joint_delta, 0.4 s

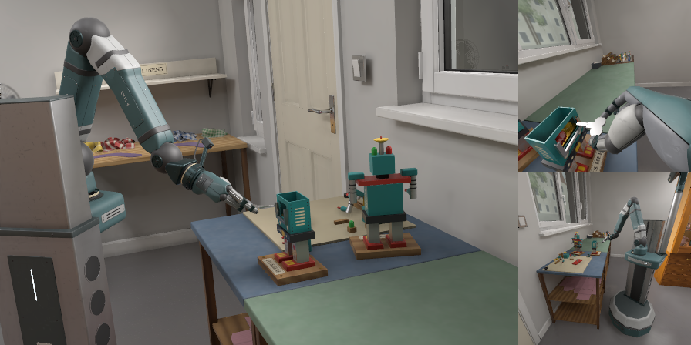R joints 102 17 136 -33 64, -13 -527 177, 41 -66 -62, -85 -53 0, 23, tips 15 20 124, 15 72 125, 6 45 63. Torso joints 555. Base. Camera -1261 -999 557, 92 33 -22, 32 -95 -8

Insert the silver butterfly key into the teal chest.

R489595496412515485t501511498i502488498m500500500 B500500500
